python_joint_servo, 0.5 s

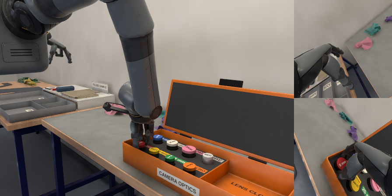R joints 33 102 -92 118 -72 -5 146, 348 -307 65, -1 0 -100, 87 49 -1, 49, tips 17 13 123, 26 79 124, 6 79 125, -13 40 67. L joints -29 59 40 135 67 -78 14, 408 455 318, 1 1 -100, -100 2 0, 96, tips 17 13 122, 29 -106 124, 6 -107 125, -13 -40 67. Torso joints 795. Camera -159 -885 397, 67 71 -21, 73 -68 0
right.servo_j([0.582, 1.788, -1.601, 2.064, -1.263, -0.086, 2.547])
right.gripper.move(0.049)
right.move_thumb(0.017, 0.013, 0.123)
right.move_index(0.026, 0.079, 0.124)
right.move_middle(0.006, 0.079, 0.125)
right.move_ring(-0.013, 0.040, 0.067)
left.servo_j([-0.511, 1.022, 0.698, 2.360, 1.174, -1.357, 0.251])
left.gripper.move(0.096)
left.move_thumb(0.017, 0.013, 0.122)
left.move_index(0.029, -0.106, 0.124)
left.move_middle(0.006, -0.107, 0.125)
left.move_ring(-0.013, -0.040, 0.067)
torso.move(0.795)

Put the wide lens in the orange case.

right.servo_j([0.584, 1.828, -1.586, 2.098, -1.263, -0.070, 2.555])
right.gripper.move(0.051)
right.move_thumb(0.016, 0.013, 0.123)
right.move_index(0.027, 0.081, 0.125)
left.servo_j([-0.461, 1.064, 0.544, 2.393, 1.133, -1.290, 0.265])
left.gripper.move(0.062)
left.move_thumb(0.017, -0.007, 0.124)
left.move_index(0.027, -0.082, 0.125)
left.move_middle(0.006, -0.084, 0.125)
left.move_ring(-0.013, -0.041, 0.067)
